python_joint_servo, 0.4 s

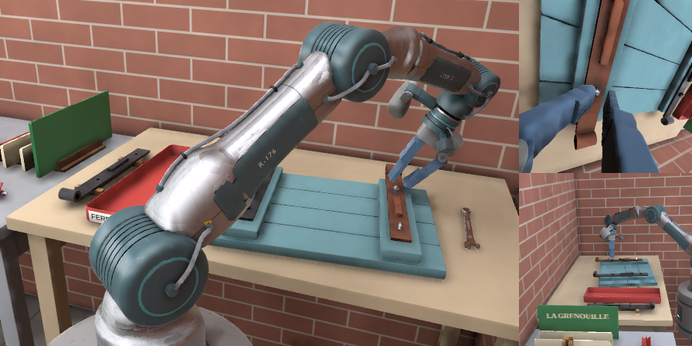R joints 38 48 59 21 91 -43, 581 -317 80, -2 46 -89, -3 89 46, 17. Torso joints 29. Base. Camera -460 -280 518, 88 23 -41, 27 -96 4
arm.servo_j([0.660, 0.842, 1.027, 0.358, 1.587, -0.747])
arm.gripper.move(0.017)
torso.move(0.029)
base.move(0.000, 0.000, 0.000)

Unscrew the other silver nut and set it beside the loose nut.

arm.servo_j([0.660, 0.853, 1.063, 0.361, 1.541, -0.756])
